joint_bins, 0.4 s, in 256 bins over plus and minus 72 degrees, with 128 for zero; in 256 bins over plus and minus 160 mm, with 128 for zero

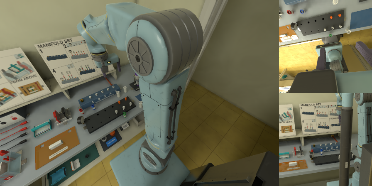R joints -13 3 -9 101 -26 90 -24, 443 31 325, 0 0 -100, 2 -100 0, 72. Torso joints 445. Base. Head -36 47. Camera 4 137 632, 55 -40 -73, -59 -81 0

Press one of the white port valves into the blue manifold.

128 128 128 128 128 128 128 255 128 128 102 128 128 128
